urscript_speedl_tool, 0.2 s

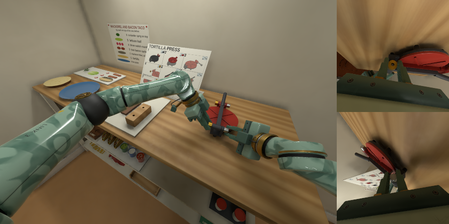R 239 349 305, -25 51 82, -27 78 -57, 19. L 164 349 341, 59 78 -21, 43 -8 90, 23. Base. Head 11 40. Camera 405, 0 64 77, 100 0 0

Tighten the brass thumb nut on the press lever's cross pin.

speedl(in_tool([0.001, -0.002, 0.002, -1.34, 0.01, 0.91]), a=5) # right
rq_move(255) # right
speedl(in_tool([0.004, 0.000, 0.004, -1.31, 0.03, 1.01]), a=5) # left
rq_move(255) # left
set_base([0.000, 0.000, 0.00])
set_head([0.00, 0.00])
